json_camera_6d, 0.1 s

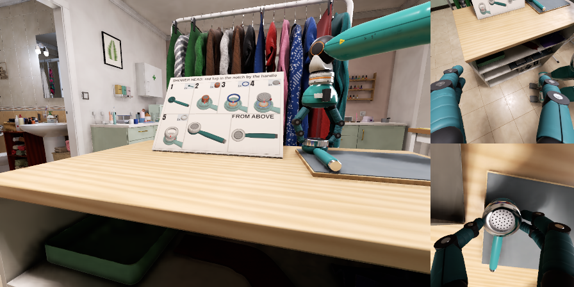R 287 -15 538, 0 99 16, 100 2 -6, 61, tips 0 -40 145, 12 38 146, -12 37 147. L -421 -111 45, 46 56 69, 76 16 -63, 126, tips 0 75 145, 12 -74 147, -12 -74 147. Base. Head -45 9. Camera 985, 0 -99 -16
{"right": {"position": [0.287, -0.015, 0.538], "rotation": [0.065, -0.162, 0.985, 0.998, 0.015, -0.063], "gripper": 0.061, "thumb": [0.000, -0.040, 0.145], "index": [0.012, 0.038, 0.146], "middle": [-0.012, 0.037, 0.147]}, "left": {"position": [-0.421, -0.111, 0.045], "rotation": [0.467, -0.814, 0.345, 0.755, 0.164, -0.635], "gripper": 0.126, "thumb": [0.000, 0.075, 0.145], "index": [0.012, -0.074, 0.147], "middle": [-0.012, -0.074, 0.147]}, "base": [0.000, 0.000, 0.000], "head": [-0.785, 0.156]}

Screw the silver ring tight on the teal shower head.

{"right": {"position": [0.287, -0.013, 0.539], "rotation": [0.518, -0.140, 0.844, 0.855, 0.085, -0.511], "gripper": 0.045, "thumb": [0.000, -0.009, 0.137], "index": [0.012, 0.015, 0.141], "middle": [-0.012, 0.013, 0.141]}, "left": {"position": [-0.421, -0.111, 0.045], "rotation": [0.467, -0.814, 0.345, 0.755, 0.164, -0.635], "gripper": 0.126, "thumb": [0.000, 0.075, 0.145], "index": [0.012, -0.074, 0.147], "middle": [-0.012, -0.074, 0.147]}, "base": [0.000, 0.000, 0.000], "head": [-0.785, 0.156]}
